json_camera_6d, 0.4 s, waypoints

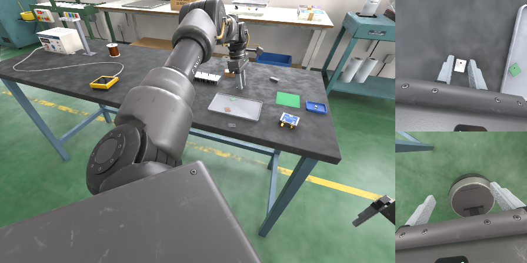R 362 224 344, 0 74 67, 40 62 -68, 110. L 196 -208 826, 24 80 54, -51 58 -63, 29. Camera 1218, 0 -74 -67
{"right": {"position": [0.362, 0.224, 0.344], "rotation": [0.915, -0.272, 0.298, 0.403, 0.617, -0.676], "gripper": 0.110}, "left": {"position": [0.196, -0.208, 0.826], "rotation": [0.826, 0.128, -0.550, -0.512, 0.580, -0.634], "gripper": 0.029}}

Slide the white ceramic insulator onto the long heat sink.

{"right": {"position": [0.362, 0.224, 0.344], "rotation": [0.915, -0.272, 0.297, 0.403, 0.617, -0.676], "gripper": 0.110}, "left": {"position": [0.196, -0.209, 0.827], "rotation": [0.828, 0.126, -0.546, -0.507, 0.583, -0.635], "gripper": 0.016}}
